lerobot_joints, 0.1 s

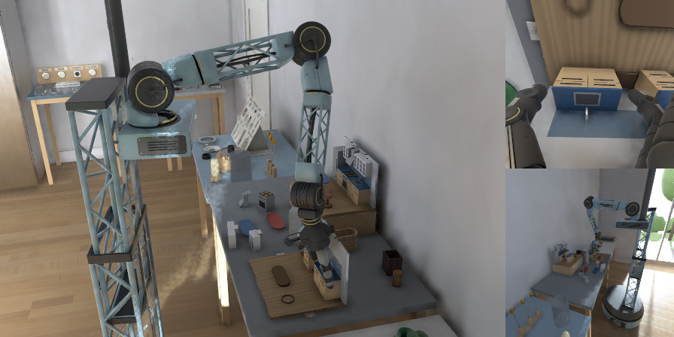R joints -10 75 -27 117 -54 -35 -42, 563 -124 99, 18 4 -98, -15 99 1, 128, tips 0 -79 176, 30 125 157, 0 72 178, -30 120 161. Torso joints 895. Base. Camera 301 -1463 1046, 3 92 -40, 100 -5 -3
{"j1.pos": -10.5, "j2.pos": 75.2, "j3.pos": -27.2, "j4.pos": 117.5, "j5.pos": -53.7, "j6.pos": -34.9, "j7.pos": -42.3, "grip.pos": 84, "thumb_x.pos": 0.0, "thumb_y.pos": -79.2, "thumb_z.pos": 176.0, "index_x.pos": 30.3, "index_y.pos": 124.7, "index_z.pos": 157.0, "middle_x.pos": 0.0, "middle_y.pos": 71.8, "middle_z.pos": 178.0, "ring_x.pos": -30.3, "ring_y.pos": 119.9, "ring_z.pos": 161.1, "t1.pos": 894.7, "forward.pos": 0.0, "left.pos": 0.0, "turn_left.pos": 0.0}

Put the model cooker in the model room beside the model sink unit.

{"j1.pos": -10.7, "j2.pos": 74.4, "j3.pos": -27.7, "j4.pos": 119.6, "j5.pos": -53.2, "j6.pos": -35.8, "j7.pos": -43.2, "grip.pos": 72, "thumb_x.pos": 0.0, "thumb_y.pos": -68.5, "thumb_z.pos": 176.0, "index_x.pos": 30.3, "index_y.pos": 124.1, "index_z.pos": 158.0, "middle_x.pos": 0.0, "middle_y.pos": 61.1, "middle_z.pos": 178.0, "ring_x.pos": -30.3, "ring_y.pos": 124.3, "ring_z.pos": 156.6, "t1.pos": 894.8, "forward.pos": 0.0, "left.pos": 0.0, "turn_left.pos": 0.0}
